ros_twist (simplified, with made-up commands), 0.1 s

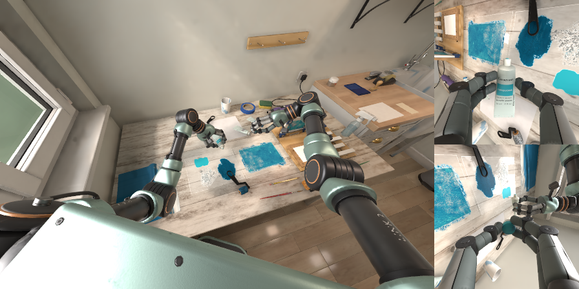R 633 -43 225, -20 75 -63, -28 57 77, 11, tips 0 -13 145, 12 14 146, -12 15 146. L 584 121 137, 23 -53 -82, -52 64 -56, 27, tips 0 21 146, 12 -22 146, -12 -24 146. Base. Head 14 52. Camera 128 19 726, 60 15 -79, 24 -97 0

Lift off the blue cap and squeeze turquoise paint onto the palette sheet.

right_twist: {linear: {x: 0.000, y: 0.000, z: 0.000}, angular: {x: 0.00, y: 0.00, z: 0.00}}
right_gripper: {position: 0.000}
right_thumb: {thumb_x: 0.000, thumb_y: 0.000, thumb_z: 0.000}
right_index: {index_x: 0.000, index_y: 0.000, index_z: 0.000}
right_middle: {middle_x: 0.000, middle_y: 0.000, middle_z: 0.000}
left_twist: {linear: {x: 0.035, y: -0.138, z: 0.056}, angular: {x: -0.48, y: 1.28, z: 1.17}}
left_gripper: {position: 0.012}
left_thumb: {thumb_x: 0.000, thumb_y: 0.000, thumb_z: 0.000}
left_index: {index_x: 0.000, index_y: 0.000, index_z: 0.000}
left_middle: {middle_x: 0.000, middle_y: 0.000, middle_z: 0.000}
cmd_vel: {linear: {x: 0.000, y: 0.000}, angular: {z: 0.00}}
head: {pan: 0.00, tilt: 0.00}
